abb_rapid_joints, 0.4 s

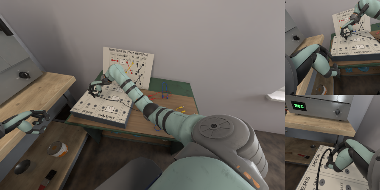R joints 51 13 -2 76 87 -101 34, 582 -56 166, -33 50 -80, 85 53 -2, 1, tips 15 28 90, 15 47 92, 6 38 52. L joints 35 38 -10 122 91 -102 70, 469 133 224, -15 -45 -88, -95 31 0, 12, tips 14 -22 90, 14 -57 92, 6 -37 62. Torso joints 217. Base. Head -36 41. Camera 143 -48 612, 50 -44 -75, -57 -81 9
T_ROB_R: MoveAbsJ [51.1,12.7,-1.8,75.6,87.4,-101.2,34.0], vmax, fine, tool0;
T_ROB_R: g_MoveTo 1.5;
T_ROB_R: Set_thumb [15.1,28.2,90.4];
T_ROB_R: Set_index [15.5,47.1,91.7];
T_ROB_R: Set_middle [5.8,37.6,52.2];
T_ROB_L: MoveAbsJ [35.4,38.4,-9.6,121.9,91.1,-101.9,70.3], vmax, fine, tool0;
T_ROB_L: g_MoveTo 11.8;
T_ROB_L: Set_thumb [14.4,-22.3,90.2];
T_ROB_L: Set_index [14.3,-56.7,91.6];
T_ROB_L: Set_middle [5.5,-36.7,62.2];
Set_torso [217.0];
Set_base [0.0,0.0,0.0];
Set_head [-35.5,41.2];

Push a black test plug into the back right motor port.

T_ROB_R: MoveAbsJ [57.8,11.0,-6.2,52.4,93.8,-85.5,17.9], vmax, fine, tool0;
T_ROB_R: g_MoveTo 0.0;
T_ROB_R: Set_thumb [16.8,39.1,85.0];
T_ROB_R: Set_index [17.2,38.0,86.5];
T_ROB_R: Set_middle [5.8,37.6,52.1];
T_ROB_L: MoveAbsJ [35.5,38.5,-9.5,122.1,91.2,-101.9,70.4], vmax, fine, tool0;
T_ROB_L: g_MoveTo 11.5;
T_ROB_L: Set_thumb [14.2,-22.9,90.0];
T_ROB_L: Set_index [13.8,-56.7,91.5];
T_ROB_L: Set_middle [5.5,-37.3,62.5];
Set_head [-35.5,41.1];
